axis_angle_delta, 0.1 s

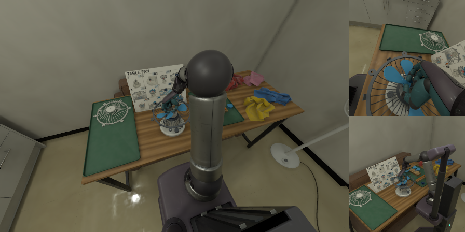R 441 18 169, -41 -5 -91, 35 91 -21, 2, tips 18 34 106, 18 57 108, 7 45 63, -10 42 56, -22 41 51. Base. Camera 13 131 706, 59 -18 -79, -30 -95 0

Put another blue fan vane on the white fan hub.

position: 0.2 0.0 -0.2; rotation: 0.38 -0.92 0.00 3.8; gripper: 0.0; thumb: 0.0 0.6 -0.3; index: 0.1 -0.7 -0.4; middle: 0.0 0.0 0.0; ring: 0.0 0.0 0.0; little: 0.1 -0.1 0.1
base: 0.0 0.0 0.0
